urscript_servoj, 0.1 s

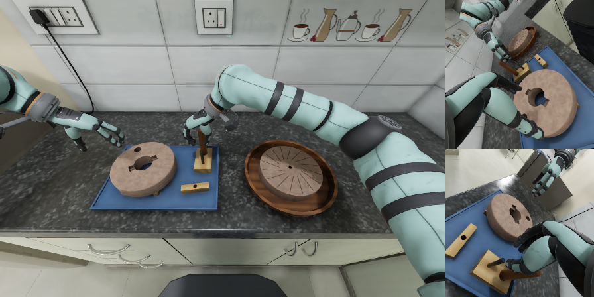R joints 90 33 -59 88 115 -78 8, 493 73 142, 0 0 -100, 9 100 0, 24, tips 13 21 104, 18 57 105, 3 58 105. L joints 50 91 -27 102 151 -90 -24, 452 327 170, 1 -1 -100, -24 97 -1, 76, tips 13 6 104, 18 -80 107, 3 -85 105. Torso joints 211. Base. Head 0 38. Camera 166 2 472, 68 0 -74, 0 -100 0
servoj([1.5774, 0.5709, -1.0251, 1.5336, 2.0116, -1.3588, 0.1462]) # right
rq_move(180) # right
set_thumb([0.013, 0.021, 0.104]) # right
set_index([0.018, 0.057, 0.105]) # right
set_middle([0.003, 0.058, 0.105]) # right
servoj([0.8713, 1.5854, -0.4669, 1.7833, 2.6399, -1.5661, -0.4211]) # left
rq_move(14) # left
set_thumb([0.013, 0.006, 0.104]) # left
set_index([0.018, -0.080, 0.107]) # left
set_middle([0.003, -0.085, 0.105]) # left
set_torso([0.211])
set_base([0.000, 0.000, 0.0000])
set_head([0.0010, 0.6616])

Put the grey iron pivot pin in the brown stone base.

servoj([1.5317, 0.5627, -1.0346, 1.5313, 1.9705, -1.3318, 0.1164]) # right
rq_move(179) # right
set_index([0.018, 0.058, 0.105]) # right
set_thumb([0.013, 0.006, 0.105]) # left
set_index([0.018, -0.084, 0.106]) # left
set_middle([0.003, -0.084, 0.105]) # left
